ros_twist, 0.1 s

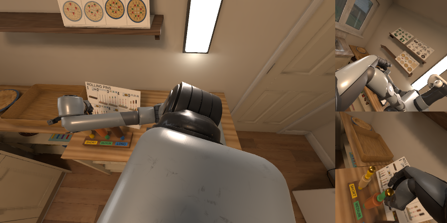R 581 -270 300, 0 0 -100, 77 -64 -1, 30, tips 17 24 123, 26 70 124, 6 70 124, -13 42 58. L 169 296 835, -27 -93 -24, -96 28 -1, 96, tips 17 13 122, 29 -106 123, 6 -107 125, -18 -107 121. Base. Head -71 54. Camera 74 -68 835, 19 -56 -81, -95 -32 0

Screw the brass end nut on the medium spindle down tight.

right_twist: {linear: {x: 0.000, y: 0.001, z: -0.005}, angular: {x: -0.02, y: -0.02, z: 2.05}}
right_gripper: {position: 0.031}
right_thumb: {thumb_x: 0.000, thumb_y: 0.000, thumb_z: 0.000}
right_index: {index_x: 0.000, index_y: 0.000, index_z: 0.000}
right_middle: {middle_x: 0.000, middle_y: 0.000, middle_z: 0.000}
right_ring: {ring_x: 0.001, ring_y: -0.008, ring_z: 0.025}
left_twist: {linear: {x: 0.000, y: 0.000, z: 0.000}, angular: {x: 0.00, y: 0.00, z: 0.00}}
left_gripper: {position: 0.096}
left_thumb: {thumb_x: 0.000, thumb_y: 0.000, thumb_z: 0.000}
left_index: {index_x: 0.000, index_y: 0.000, index_z: 0.000}
left_middle: {middle_x: 0.000, middle_y: 0.000, middle_z: 0.000}
left_ring: {ring_x: 0.000, ring_y: 0.000, ring_z: 0.000}
cmd_vel: {linear: {x: 0.000, y: 0.000}, angular: {z: 0.00}}
head: {pan: 0.00, tilt: 0.00}
